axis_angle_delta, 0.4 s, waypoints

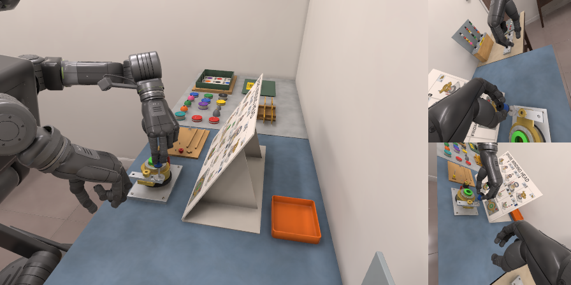R 431 -289 163, 0 1 -100, 83 56 0, 22, tips 15 28 125, 24 65 125, 6 65 126, -10 40 66, -21 39 59. L 494 -84 134, 1 0 -100, -41 91 0, 14, tips 15 -32 124, 23 -60 125, 6 -61 125, -10 -42 56, -22 -42 51. Base. Camera 619 -703 533, 2 87 -50, 100 -1 3

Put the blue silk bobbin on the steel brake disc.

right position: 0.0 0.1 0.0; gripper: 2.2; thumb: 0.0 0.0 0.0; index: 0.0 0.0 0.0; ring: 0.0 0.0 -0.1; little: 0.0 0.0 0.0
left position: 0.1 0.0 -1.1; rotation: -0.22 -0.07 -0.97 0.5; gripper: 0.0; thumb: 0.1 -1.1 -0.3; index: -0.1 0.5 -0.2; middle: 0.0 0.5 -0.2; ring: 0.0 0.0 0.0; little: 0.1 0.1 0.1
base: 0.0 0.0 0.0
